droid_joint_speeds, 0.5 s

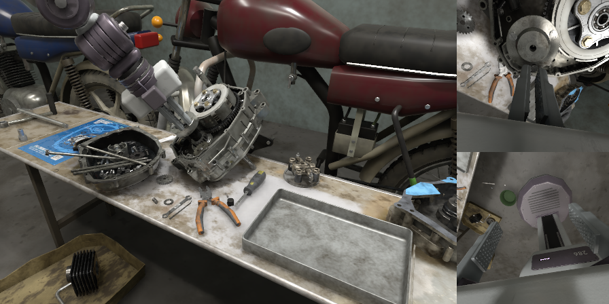R joints 138 4 -85 115 -72 47 -149, 306 44 493, 0 0 -100, 0 -100 0, 104. L joints 50 102 -95 104 -8 -8 -4, 371 610 153, 59 10 -80, 81 -6 59, 9. Torso joints 528. Camera 288 14 406, 25 85 -47, 96 -29 0

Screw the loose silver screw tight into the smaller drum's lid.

[0.00, 0.00, 0.00, -0.01, 0.00, 0.01, -0.01, 0.00, 0.09, 0.01, -0.04, 0.00, -0.06, 0.01, 0.37, 0.77, -0.002]
